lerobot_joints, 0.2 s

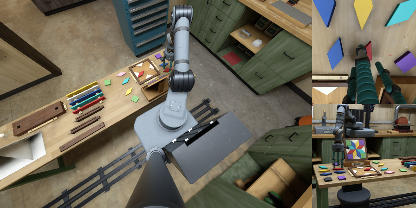R joints 46 -15 58 96 -7 30 3, 506 -316 39, 0 0 -100, -66 -75 0, 60. Torso joints 811. Base. Camera -12 140 839, 31 -19 -93, -52 -85 0
{"j1.pos": 46.4, "j2.pos": -15.3, "j3.pos": 58.3, "j4.pos": 96.1, "j5.pos": -7.2, "j6.pos": 29.9, "j7.pos": 2.6, "grip.pos": 47, "t1.pos": 811.2, "forward.pos": 0.0, "left.pos": 0.0, "turn_left.pos": 0.0}

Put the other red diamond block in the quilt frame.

{"j1.pos": 46.4, "j2.pos": -15.3, "j3.pos": 58.5, "j4.pos": 96.2, "j5.pos": -7.6, "j6.pos": 29.6, "j7.pos": 3.0, "grip.pos": 47, "t1.pos": 811.2, "forward.pos": 0.0, "left.pos": 0.0, "turn_left.pos": 0.0}
